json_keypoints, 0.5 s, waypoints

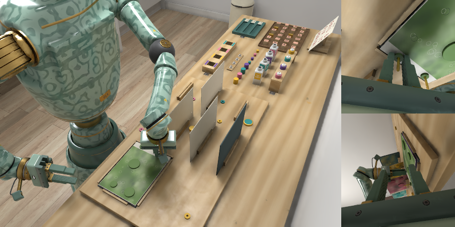R 281 -319 83, 89 42 -17, -15 -8 -99, 40. L 451 -80 42, -11 19 -98, -87 -50 0, 16. Base. Camera 820 -576 813, -39 61 -69, 86 52 -3
{"right": {"points": [173.6, -369.8, 103.5, 285.0, -316.9, 113.1, 276.0, -321.5, 53.6]}, "left": {"points": [464.5, -102.3, 158.9, 435.8, -89.1, 41.7, 467.2, -71.0, 41.7]}, "base": [0.0, 0.0, 0.000]}

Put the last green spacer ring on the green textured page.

{"right": {"points": [173.9, -369.7, 103.4, 285.3, -316.7, 113.0, 276.3, -321.4, 53.5]}, "left": {"points": [464.6, -102.1, 168.5, 430.5, -91.8, 51.4, 472.3, -67.7, 51.2]}, "base": [0.1, 0.0, 0.000]}
